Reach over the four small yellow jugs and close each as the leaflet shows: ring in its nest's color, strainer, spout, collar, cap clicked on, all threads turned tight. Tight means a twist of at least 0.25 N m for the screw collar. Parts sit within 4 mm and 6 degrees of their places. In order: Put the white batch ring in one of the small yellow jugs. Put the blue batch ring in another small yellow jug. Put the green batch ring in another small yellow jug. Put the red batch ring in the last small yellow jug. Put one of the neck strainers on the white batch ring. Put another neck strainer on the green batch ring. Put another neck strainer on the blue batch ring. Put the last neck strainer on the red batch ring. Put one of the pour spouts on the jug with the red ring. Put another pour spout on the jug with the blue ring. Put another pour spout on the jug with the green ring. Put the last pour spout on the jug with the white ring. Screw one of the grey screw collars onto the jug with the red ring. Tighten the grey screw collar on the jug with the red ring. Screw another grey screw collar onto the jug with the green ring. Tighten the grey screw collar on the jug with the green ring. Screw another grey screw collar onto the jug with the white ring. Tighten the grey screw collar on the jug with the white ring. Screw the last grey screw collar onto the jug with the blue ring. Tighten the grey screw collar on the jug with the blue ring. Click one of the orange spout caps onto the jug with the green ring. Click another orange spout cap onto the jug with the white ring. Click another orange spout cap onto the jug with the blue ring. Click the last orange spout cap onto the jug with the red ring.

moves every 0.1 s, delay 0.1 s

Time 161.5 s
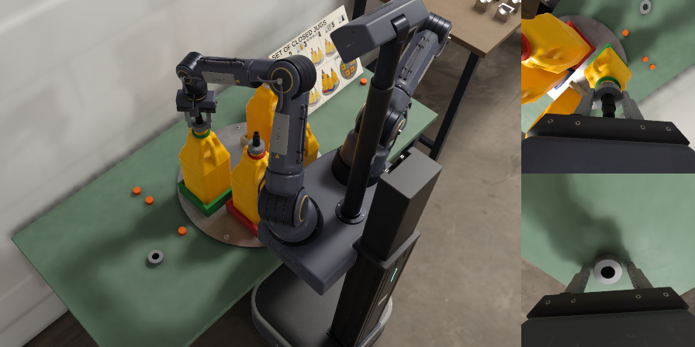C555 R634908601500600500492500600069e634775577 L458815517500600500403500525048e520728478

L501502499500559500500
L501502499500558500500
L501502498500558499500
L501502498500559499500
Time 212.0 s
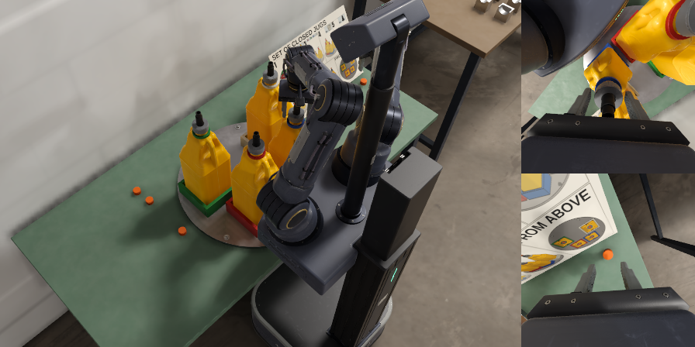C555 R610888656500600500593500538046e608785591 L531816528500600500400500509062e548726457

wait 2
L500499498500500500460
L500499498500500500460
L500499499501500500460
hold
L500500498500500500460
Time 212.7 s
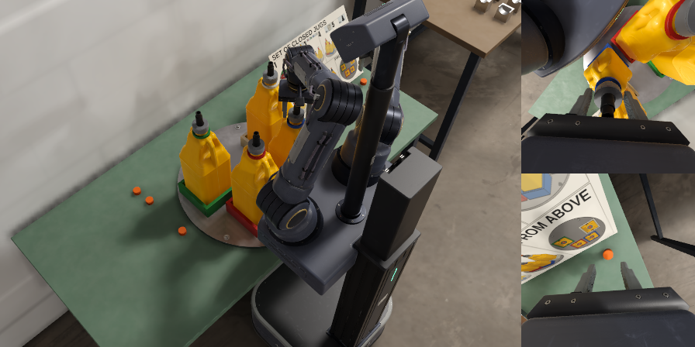C555 R610888656500600500593500538046e608785591 L531816528500600500400500509049e548726457

L500500498500500500490
L500500498500512500490
L500501498500534500490
L500501499500551500500
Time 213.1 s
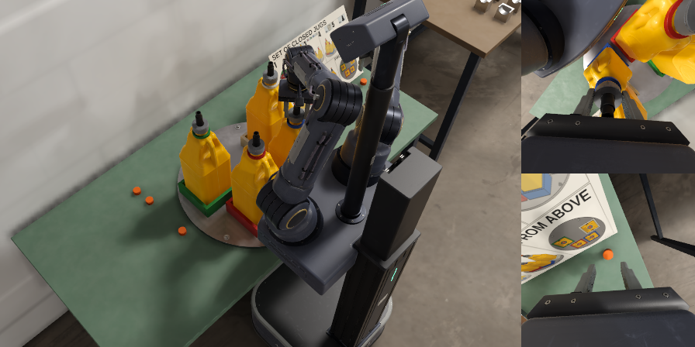C555 R610888656500600500593500538046e608785591 L531816528500600500402500521049e545725457

L500501498500556500500
L500501498500558500500
L500501498500558500500
L500501498500558500500
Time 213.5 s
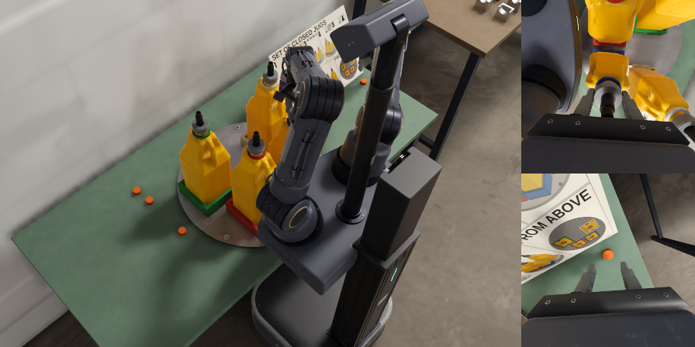C555 R610888656500600500593500538046e608785591 L531816528500600500455500590049e534722457

L501501498500558500500
L501501498500558500500
L500502498500559500500
L500502498500558500500
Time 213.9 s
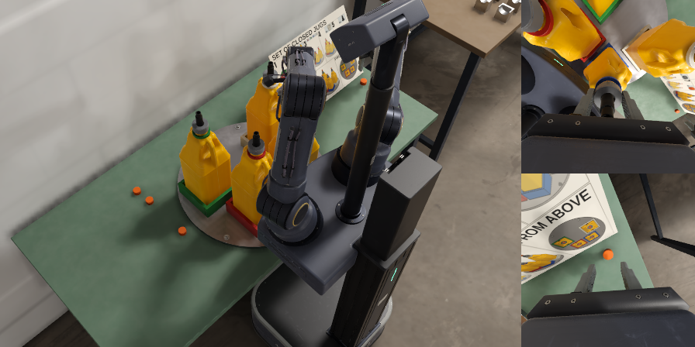C555 R610888656500600500593500538046e608785591 L531817528500600500526500597049e525721458

L500502498500558500500
L500502498500557500500
L500502498500557500500
L500502498500558500500
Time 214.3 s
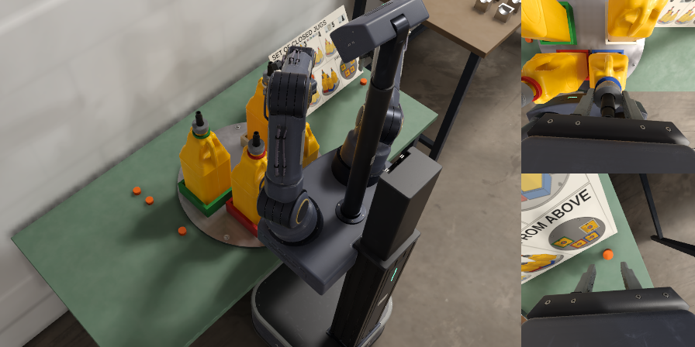C555 R610888656500600500593500538046e608785591 L531817528500600500588500547049e518721459

L500502497500558500500e488501505
L500502497500558500500
L500502498500558500500
L500502498500558500500
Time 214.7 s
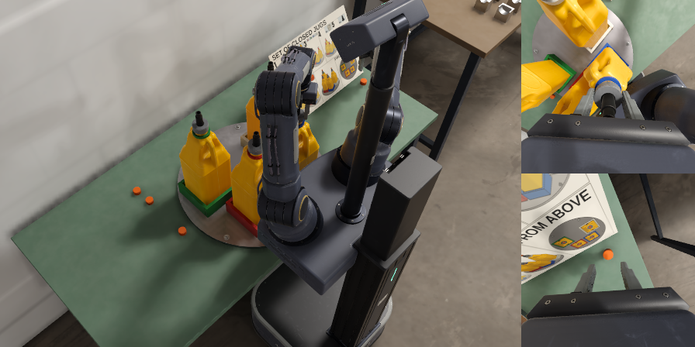C555 R610888656500600500593500538046e608785591 L531817528500600500591500458049e512722460

L500502498500557500500
L500502498500559500500
L500502498500558500500
L500502498500558500500
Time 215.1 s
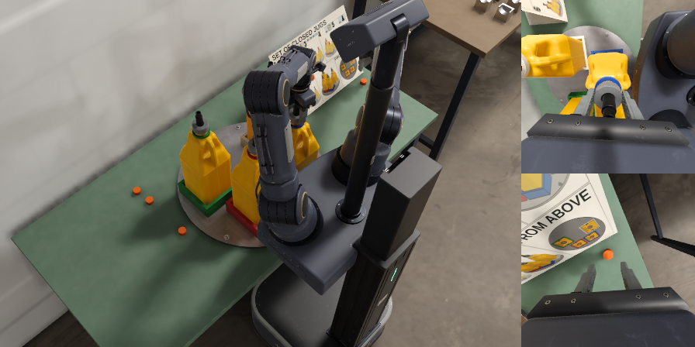C555 R610888656500600500593500538046e608785591 L531817528500600500541500409049e506723462

L500501497500558500500e490504504
L500501498500558500500
L500501498500557500500
L499502498500556500500
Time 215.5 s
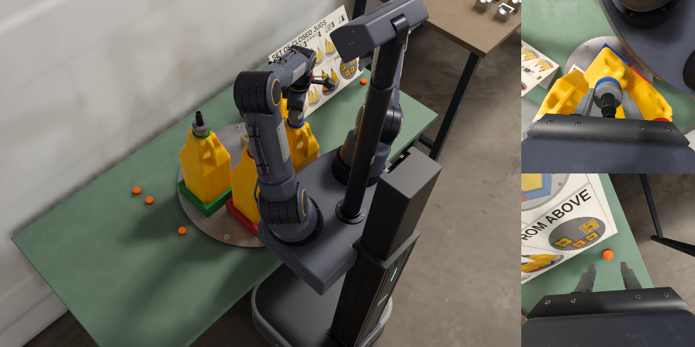C555 R610888656500600500593500538046e608785591 L532817528500600500460500408049e501725464

L500501498500557500500
L500501498500557500500
L500501498500558500500
L500501498500558500500
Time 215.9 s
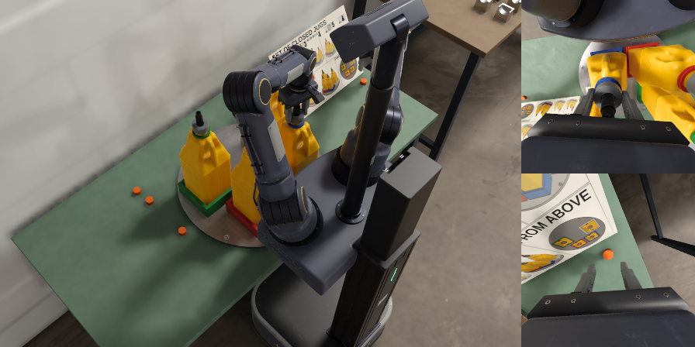C555 R610888656500600500593500538046e608785591 L531817528500600500406500465049e495727466

L500502498500559500500e488506507
L500501498500547500500
L500501499500525500500
L501501499500509500490
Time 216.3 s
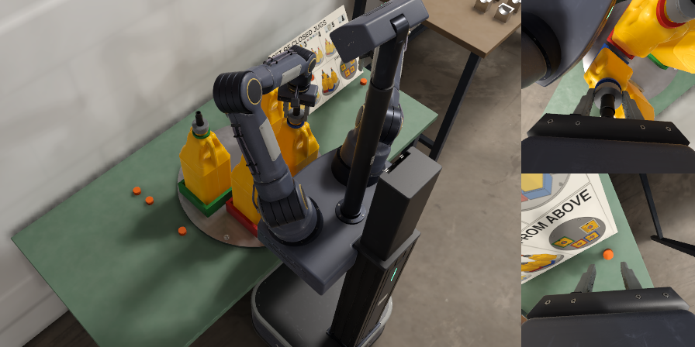C555 R610888656500600500593500538046e608785591 L531817527500600500405500533050e491728467

L501501499500503500490
L501501498500501500490
hold
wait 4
L501501499500511500500
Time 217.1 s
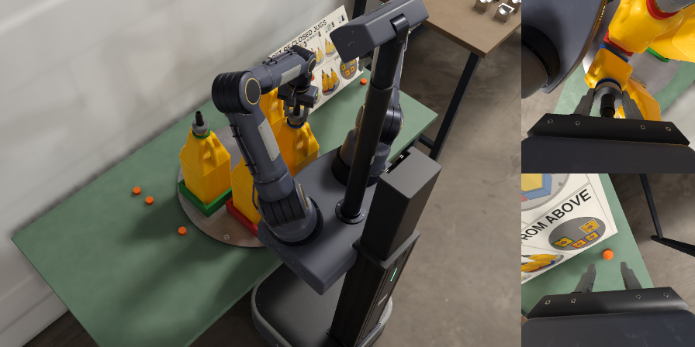C555 R610888656500600500593500538046e608785591 L531817528500600500407500536049e491728467

L501501498500519500500e482511510
L501501498500515500500
L500501498500507499500e488508507
hold
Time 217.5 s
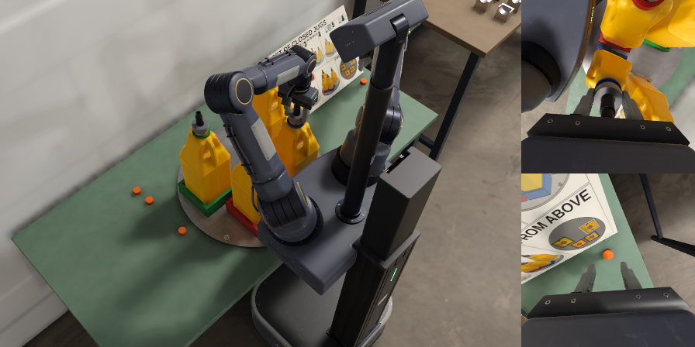C555 R610888656500600500593500538046e608785591 L531818528500600500414500552049e486731469

hold
L501501498499510500500e478519515
L501501498499518500500e459537527
L500501499500515499500e466534523
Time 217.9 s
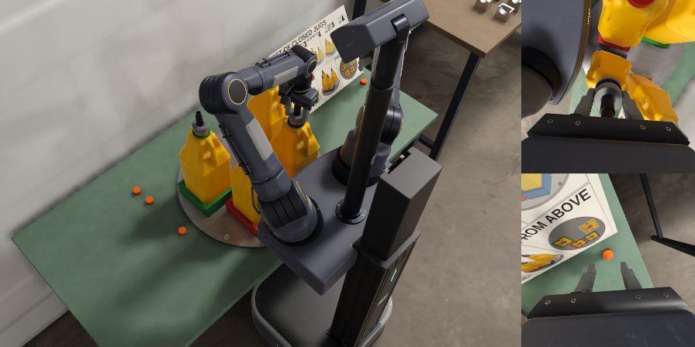C555 R610888656500600500593500538046e608785591 L531817527499600500421499561049e478738474

L500501500
hold
hold
L501501498500501500517
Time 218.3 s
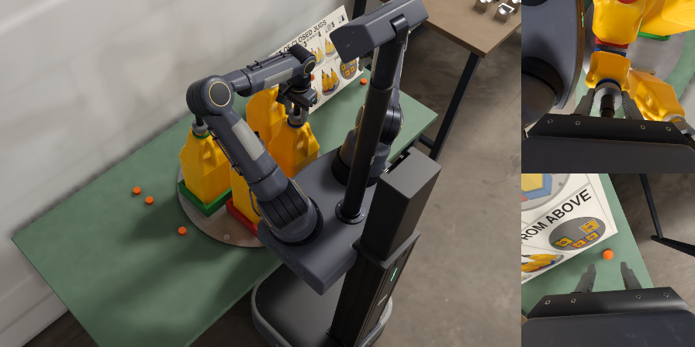C555 R610888656500600500593500538046e608785591 L531817528500600500424500565049e474742476

hold
hold
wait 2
L499500499500501500500
L499499499
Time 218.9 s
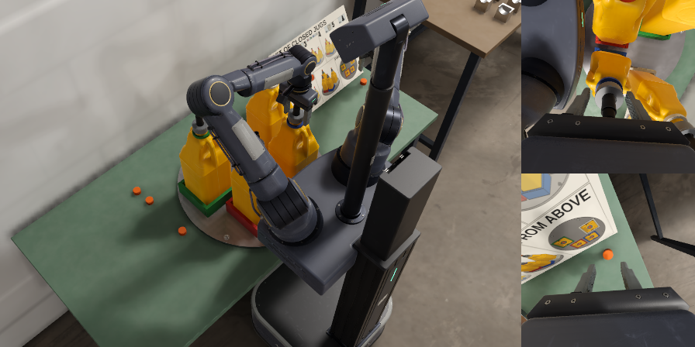C555 R610888656500600500593500538046e608785591 L532818528500600500425500566066e474742476

hold
hold
L500488498500493500500
L500475498500486500500
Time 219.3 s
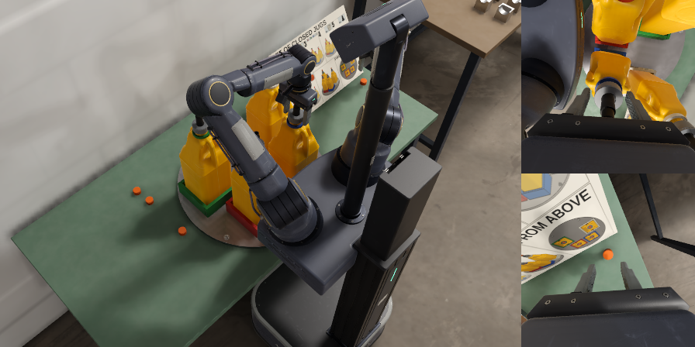C555 R610888656500600500593500538046e608785591 L531816528500600500423500564066e475741476

L500461498500482500500
L498454499500480500480
L489454500500480500500
L476459501500480500500
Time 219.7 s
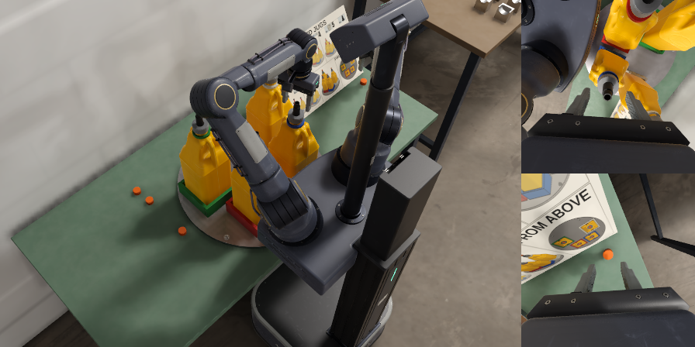C555 R610888656500600500593500538046e608785591 L530799528500600500409500540066e478736468

L462471504500480500500
L453482507500480501500
L450491509500480501500
L449496511500479500500
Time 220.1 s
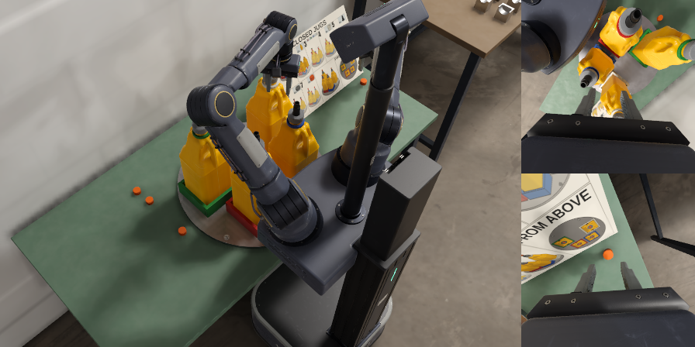C555 R610888656500600500593500538046e608785591 L512790531500600500401500512046e476734461

L449500510500480500500
L447504509500480501500
L447508507500480501500
L449511505500480500500
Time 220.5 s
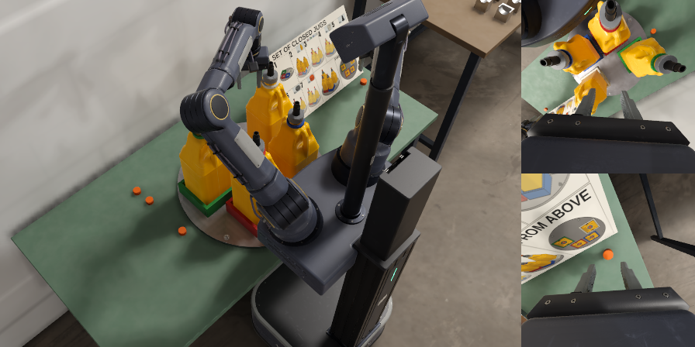C555 R610888656500600500593500538046e608785591 L490792535500600500401500483046e472736458

L449515503501479500500
L450518501501480501500
L451521499500480501500
L452524497500479500500
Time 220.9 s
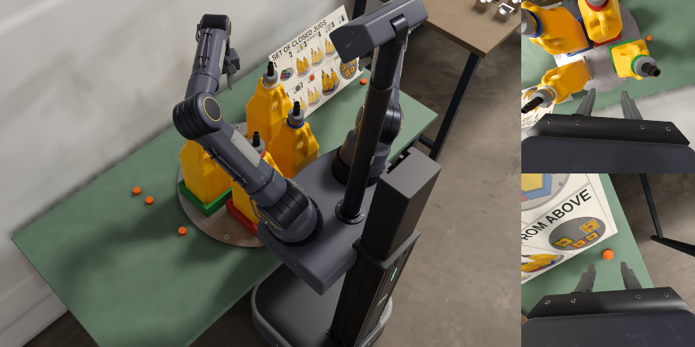C555 R610888656500600500593500538046e608785591 L470799536500600500410500456046e468739457

L454527495500479500500
L455529492500479501500
L458531491501480501500
L460533489501480500500
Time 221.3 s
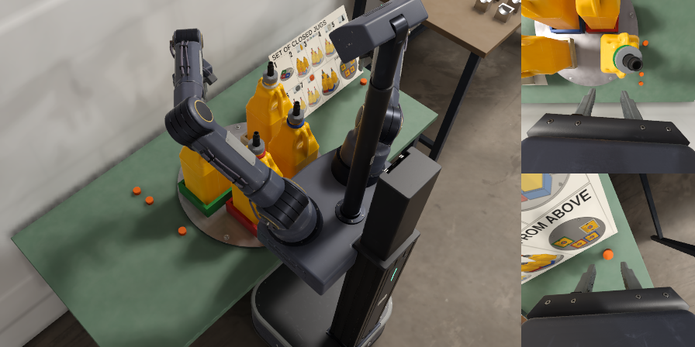C555 R610888656500600500593500538046e608785591 L449813533500600500430500429046e463743456

L462534488500480500500
L462536487500480500500
L464538486500480501500
L466539484500479501500e484516497
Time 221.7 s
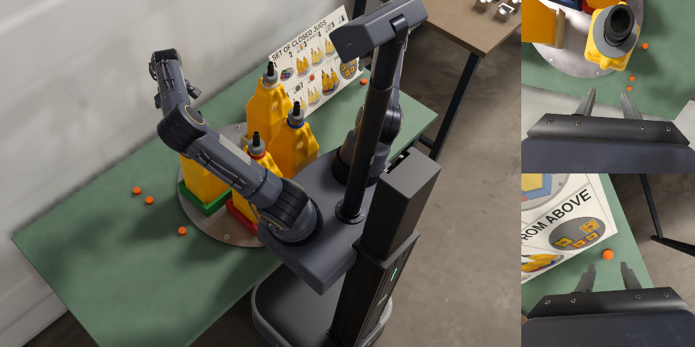C555 R610888656500600500593500538046e608785591 L436826529500600500450500413046e457748455

L468540483501479500500
L469541483501480500500
L471541483500480501500
L473542483500479501500
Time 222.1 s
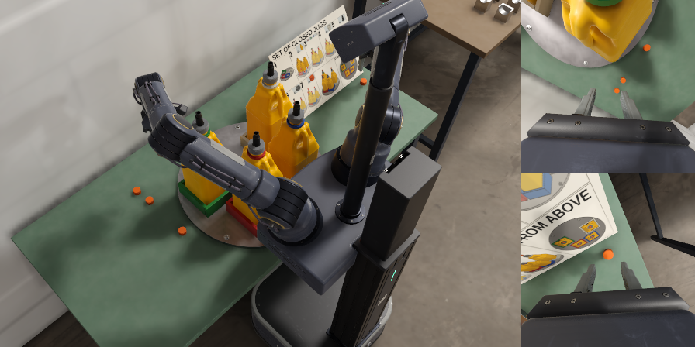C555 R610888656500600500593500538046e608785591 L423843522500600500478500403046e451755455

L475543482500480500500
L476544481500480500500
L478545482500480500500
L479546483501479501500
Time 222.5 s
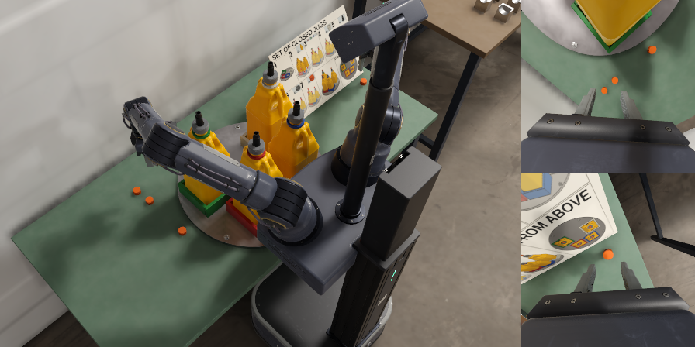C555 R610888656500600500593500538046e608785591 L413862515501600500507500400046e446764455

L482547484501480501500
L485547485500480501500
L490542488500480500500
L493535492500481500500
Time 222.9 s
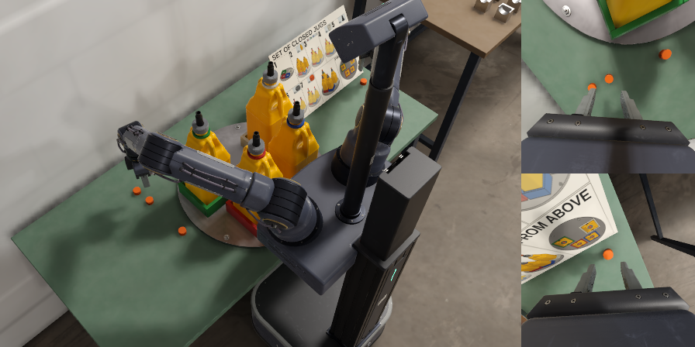C555 R610888656500600500593500538046e608785591 L407881509500600500535500406046e442775457

L497524496500486500500
L499514498500491501500
L500505499
hold
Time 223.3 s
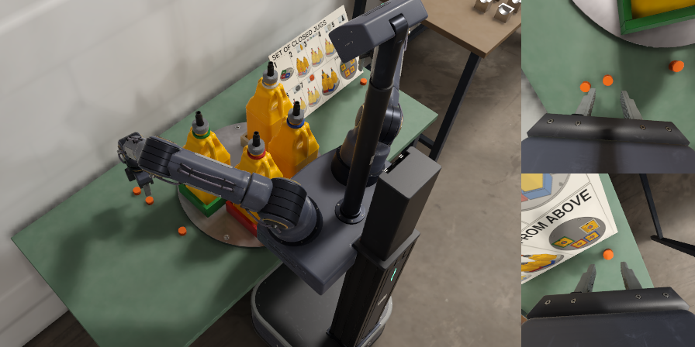C555 R610888656500600500593500538046e608785591 L406888508500600500548500413046e441779459

hold
hold
hold
L500499500
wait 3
L501514500
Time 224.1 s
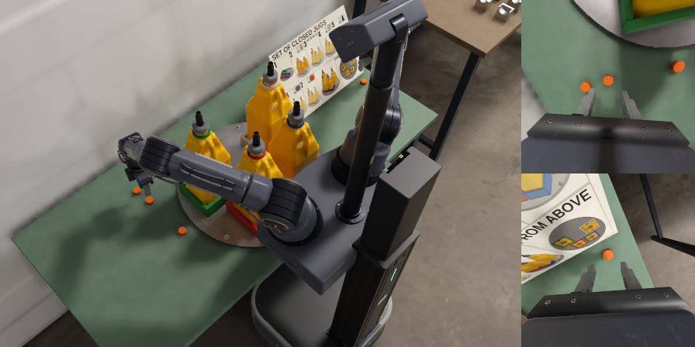C555 R610888656500600500593500538046e608785591 L406888509500600500548500412046e441779459

L501529500
L501542500
L500543499
L500535499
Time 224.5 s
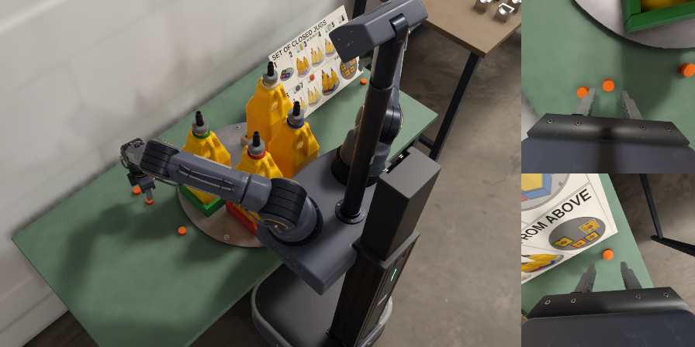C555 R610888656500600500593500538046e608785591 L406901509500600500548500412046e439790463

L499520499
L500509500501500500500
hold
hold
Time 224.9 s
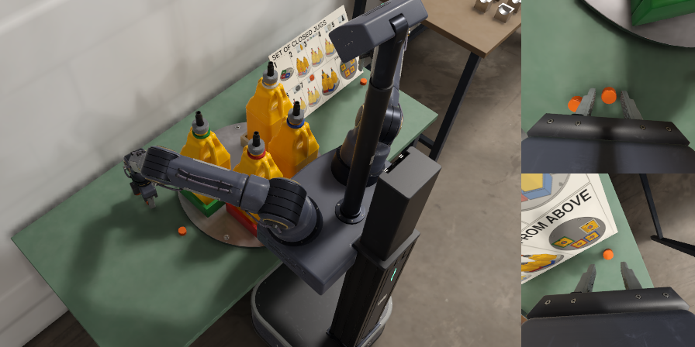C555 R610888656500600500593500538046e608785591 L406909509500600500548500413046e438795463

hold
L500499499500500500460
L500499499500500500460
L500499499500500500460
L500500499500500500460
L500500499500500500473
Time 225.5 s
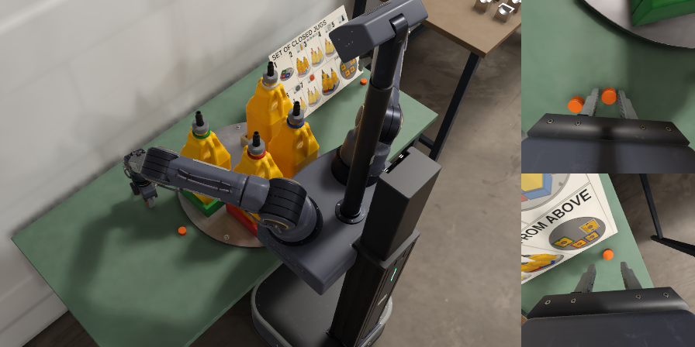C555 R610888656500600500593500538046e608785591 L406909509500600500549500413026e438795464

hold
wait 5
L501488499500498500500
L501475499500495500500
L502460500500493500500
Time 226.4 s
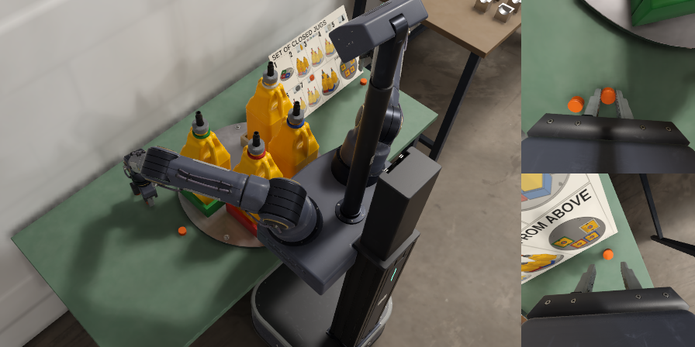C555 R610888656500600500593500538046e608785591 L406906509500600500550500413026e439791463

L505453499500492500500
L508447500500491500500
L510445500500492500500e510461489
L511444501500492499500
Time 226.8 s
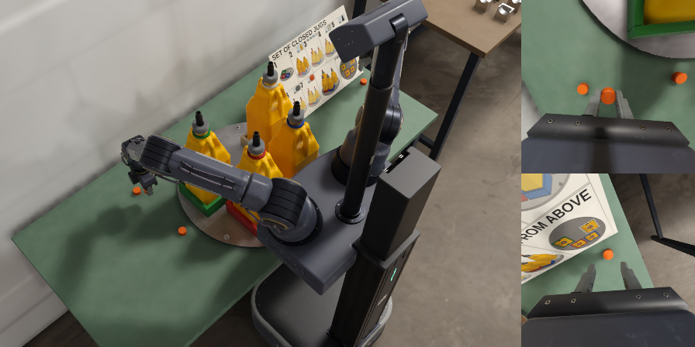C555 R610888656500600500593500538046e608785591 L408886509499600500560500420026e442773459

L512445501500492499500
L514445501500492499500
L514444501500492500500
L514445501500492500500
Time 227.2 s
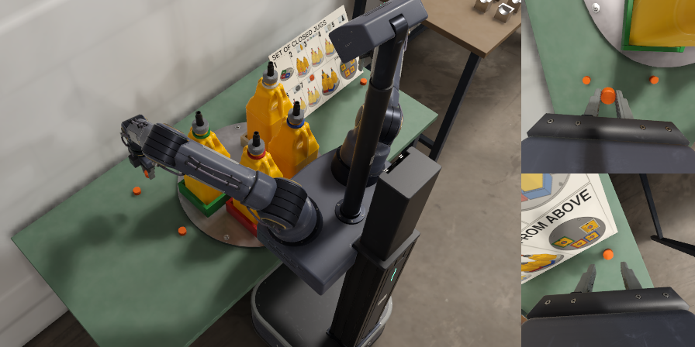C555 R610888656500600500593500538046e608785591 L414863510500600500569500427026e450758455

L514446501500492499500
L515446501500492499500
L516445501500492500500
L518444501500492500500
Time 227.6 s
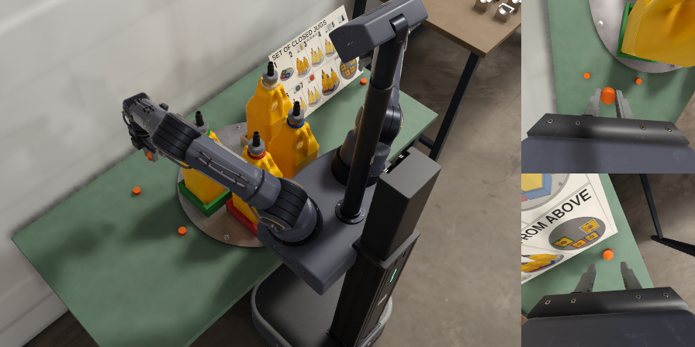C555 R610888656500600500593500538046e608785591 L419841511500600501577500436026e459745451

L518446501499492499500
L518447501500492499500
L520446502500492500500
L522447502500492500500
